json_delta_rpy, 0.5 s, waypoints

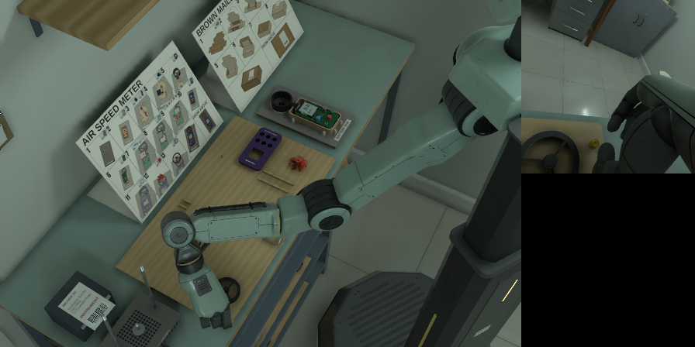R 142 586 816, 0 0 -100, -100 0 0, 9, tips 22 37 128, 24 76 130, 8 52 89, -13 48 80. Base. Camera -490 780 2288, 52 -27 -81, -47 -88 -1

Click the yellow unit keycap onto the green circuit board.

{"arm": {"position": {"x": 1.5, "y": -9.9, "z": -14.0}, "rotation": {"roll": 0.0, "pitch": 0.0, "yaw": -0.1}, "grip": 0.08, "thumb": {"thumb_x": 0.1, "thumb_y": 0.3, "thumb_z": 0.0}, "index": {"index_x": 0.0, "index_y": -0.4, "index_z": 0.0}, "middle": {"middle_x": 0.0, "middle_y": 0.1, "middle_z": -1.2}, "ring": {"ring_x": 0.0, "ring_y": 0.1, "ring_z": -0.4}}, "base": {"forward": 0.0, "left": 0.0, "turn_left": 0.1}}
